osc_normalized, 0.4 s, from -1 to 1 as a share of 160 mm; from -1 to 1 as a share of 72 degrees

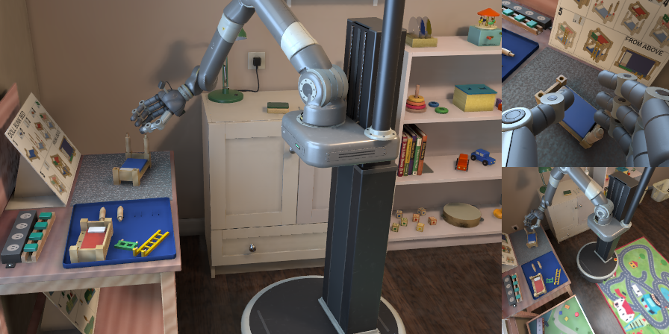R 560 -420 186, 84 12 -52, 23 -96 16, 28, tips 0 -27 176, 30 24 178, 0 24 178, -30 24 178. Base. Camera 736 1561 933, -25 -87 -42, -96 28 1

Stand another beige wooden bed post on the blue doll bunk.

[0.328, 0.589, -0.090, -0.182, 0.212, 0.275, 0.62, 0.000, 0.000, 0.000, 0.000, 0.000, 0.000, 0.000, 0.000, 0.000, 0.000, 0.000, 0.000, 0.000, 0.000, 0.000]
